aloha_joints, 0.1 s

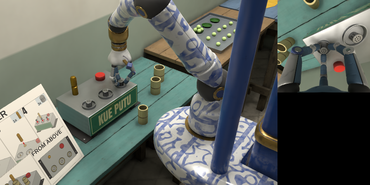R joints -49 34 -61 115 37 54 -67, 465 4 878, 0 0 -100, 81 59 0, 27, tips 0 -21 145, 19 11 146, -20 11 145. Torso joints 466. Base. Camera -276 788 1573, 52 -63 -57, -77 -63 0
[-0.852, 0.586, -1.068, 1.999, 0.644, 0.945, -1.176, 0.19, 0.000, -0.021, 0.145, 0.019, 0.011, 0.146, -0.020, 0.011, 0.145, 0.466, 0.000, 0.000, 0.000]

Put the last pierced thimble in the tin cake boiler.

[-0.869, 0.551, -1.102, 1.979, 0.597, 0.986, -1.151, 0.45, 0.000, -0.046, 0.146, 0.039, 0.023, 0.146, -0.035, 0.020, 0.146, 0.466, 0.000, 0.000, 0.000]
